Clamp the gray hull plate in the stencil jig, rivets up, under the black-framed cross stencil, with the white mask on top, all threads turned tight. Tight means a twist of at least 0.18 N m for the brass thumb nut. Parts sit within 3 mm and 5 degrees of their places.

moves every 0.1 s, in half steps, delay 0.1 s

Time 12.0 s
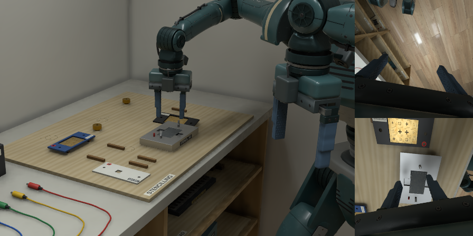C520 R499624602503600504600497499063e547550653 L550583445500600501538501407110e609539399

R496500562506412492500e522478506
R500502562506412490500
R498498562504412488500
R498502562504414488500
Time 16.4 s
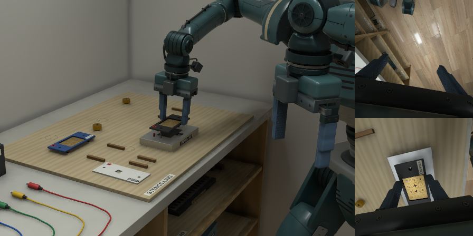C520 R501627596496600502588504454057e546550653 L550583445500600501538501407110e609539399

hold
R500502502500502500500
R500504502
R500506502
R500508500
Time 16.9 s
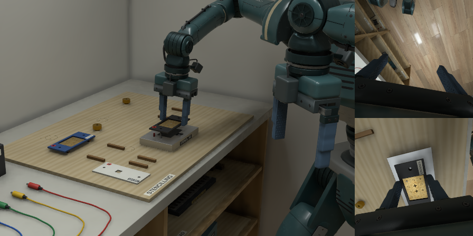C520 R501628596497600502588504453057e546550653 L550583445500600501538501407110e609539399

R500512500
R500514500
R500514500
R500512500
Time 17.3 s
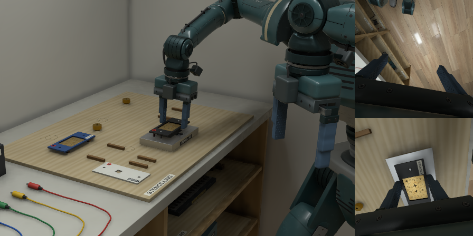C520 R501630596497600502588504453057e546551652 L550583445500600501538501407110e609539399

R500508500
R500506500
R500504500
hold
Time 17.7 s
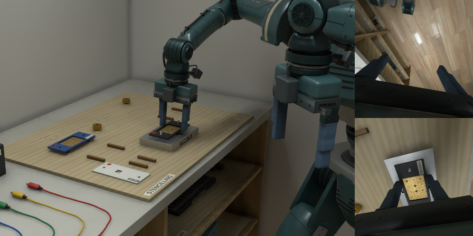C520 R501632596497600502588504453057e545552652 L550583445500600501538501407110e609539399

hold
R500502500
R500506500
R500506500
R500504500500500500510
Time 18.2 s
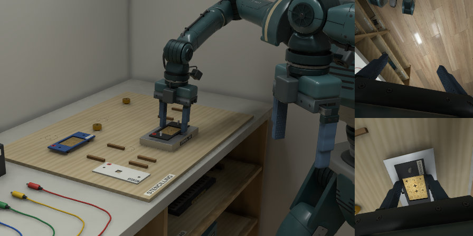C520 R501633596497600502588504453057e545552652 L550583445500600501538501407110e609539399

R500502500500500500509
hold
hold
R500496498
R500470496500504500500
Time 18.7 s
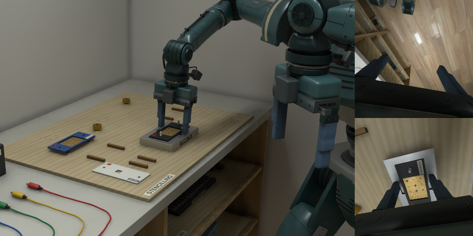C520 R501633596497600502588504453066e545552652 L550583445500600501538501407110e609539399

R492444486500512500506
R474448450498538500500
R456470410496564500500
R443490388496580500500e396608431
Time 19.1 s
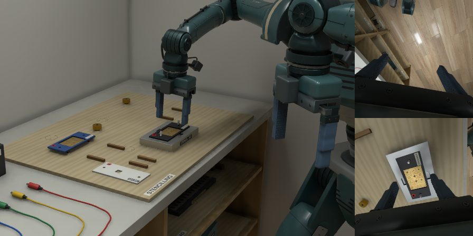C520 R498624589497600501578503437072e538561649 L551583445500600501538501407110e609539399

R441500382498586498500
R443502382498586500500
R445504384496586500500
R443504384496586500500
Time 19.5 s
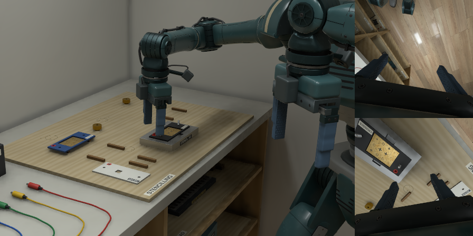C520 R486623565498600501528502404072e518579629 L550583445500600501538501407110e609539399

R441506384498586500500
R445508388498584500500
R451514398498576500500e461518394
R468528432498550500500
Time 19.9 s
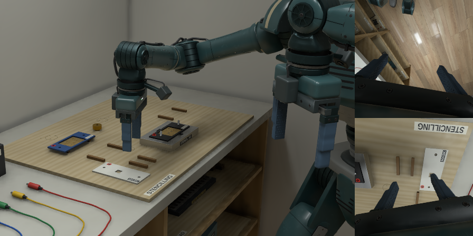C520 R474624542500600501468501405072e507586604 L550583445500600501538501407110e609539399

R482538466498526502500
R494530492
hold
hold
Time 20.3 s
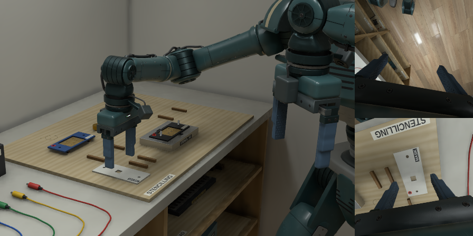C520 R470630535500600500452500412072e506588600 L550583445500600501538501407110e609539399

R500500500
R500504500
R502520502
R504536504500498498500
